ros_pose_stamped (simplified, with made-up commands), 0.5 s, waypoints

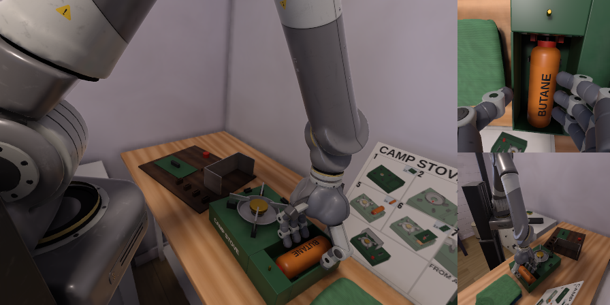R 212 -439 93, -6 -5 -100, 81 58 -7, 60, tips 0 -43 176, 30 41 178, 0 41 178, -30 41 178. Base. Camera -157 -255 508, 89 4 -46, 8 -100 5
pose: {position: {x: 0.2117, y: -0.4395, z: 0.0930}, orientation: {x: -0.459, y: -0.888, z: 0.035, w: 0.014}}
gripper: {position: 0.0604}
thumb: {thumb_x: 0.0000, thumb_y: -0.0430, thumb_z: 0.1758}
index: {index_x: 0.0303, index_y: 0.0407, index_z: 0.1780}
middle: {middle_x: 0.0000, middle_y: 0.0407, middle_z: 0.1783}
ring: {ring_x: -0.0303, ring_y: 0.0410, ring_z: 0.1784}
base: {forward: 0.0000, left: 0.0000, turn_left: 0.000}

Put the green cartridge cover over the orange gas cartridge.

pose: {position: {x: 0.2148, y: -0.4360, z: 0.1337}, orientation: {x: -0.463, y: -0.886, z: 0.034, w: 0.013}}
gripper: {position: 0.0616}
thumb: {thumb_x: 0.0000, thumb_y: -0.0439, thumb_z: 0.1758}
index: {index_x: 0.0303, index_y: 0.0411, index_z: 0.1781}
middle: {middle_x: 0.0000, middle_y: 0.0411, middle_z: 0.1783}
ring: {ring_x: -0.0303, ring_y: 0.0414, ring_z: 0.1785}
